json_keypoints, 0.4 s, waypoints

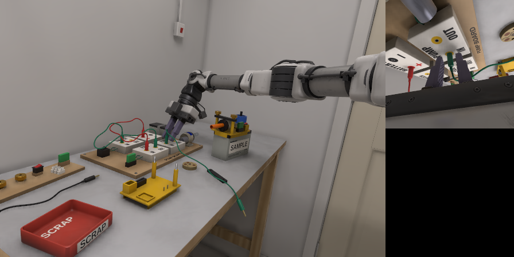R 850 -296 843, 16 49 -86, -97 26 -3, 23. Base. Camera 377 411 1079, 46 -86 -23, -86 -49 10
{"arm": {"points": [831.1, -355.4, 945.6, 870.8, -302.0, 843.4, 828.8, -290.7, 842.3]}, "base": [0.0, 0.0, 0.000]}

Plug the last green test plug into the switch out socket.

{"arm": {"points": [824.5, -376.5, 1022.8, 870.4, -324.7, 920.7, 815.9, -310.0, 919.3]}}
